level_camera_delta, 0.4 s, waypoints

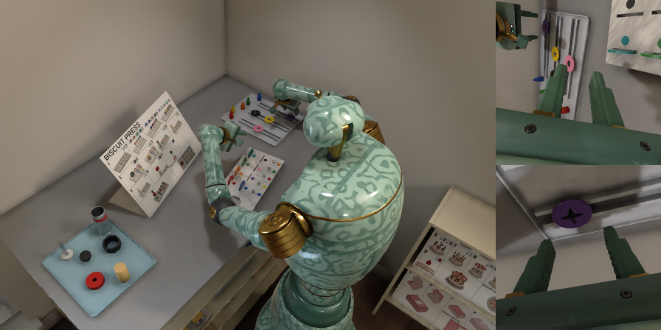R 228 1158 1448, 30 87 40, -80 0 60, 55. L -1 1067 1156, 57 57 58, -41 82 -40, 26. Base. Camera 1215, 2 73 68, 100 -2 0

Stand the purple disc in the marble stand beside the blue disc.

R502533499500500500500 L500500500 B500500501
